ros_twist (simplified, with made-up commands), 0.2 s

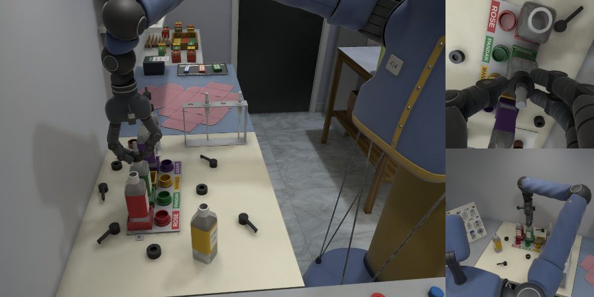R 871 -115 191, -2 0 -100, 100 2 -2, 26, tips 0 -25 176, 15 22 177, -15 24 177. Base. Camera 848 684 710, -22 -80 -55, -96 26 0

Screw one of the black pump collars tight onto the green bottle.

twist: {linear: {x: 0.000, y: 0.000, z: 0.000}, angular: {x: 0.00, y: 0.01, z: 0.49}}
gripper: {position: 0.028}
thumb: {thumb_x: 0.000, thumb_y: -0.031, thumb_z: 0.006}
index: {index_x: 0.000, index_y: 0.018, index_z: 0.003}
middle: {middle_x: 0.000, middle_y: 0.021, middle_z: 0.003}
cmd_vel: {linear: {x: 0.000, y: 0.000}, angular: {z: 0.00}}
